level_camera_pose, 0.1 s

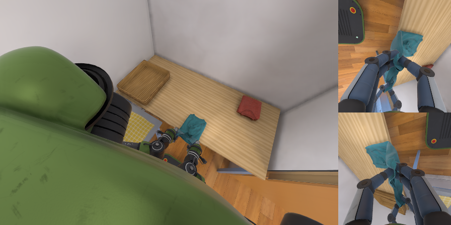R 152 751 143, 14 89 43, -62 42 -67, 0, tips 0 -10 144, 12 0 147, -12 0 147. L 44 751 212, 34 89 29, 38 -41 83, 0, tips 0 14 144, 12 1 146, -12 0 146. Base. Camera 944, 0 89 45, 100 0 0
R538688286514589543438542433000t500500500i500500500m500500500 L511688303534589529538459583000t500500500i500500500m500500500 B500500500

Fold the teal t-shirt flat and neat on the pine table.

R541690290511591539436537432000t500521489i500482490m500482490 L514690308531591526538463585001t500479489i500517490m500517490
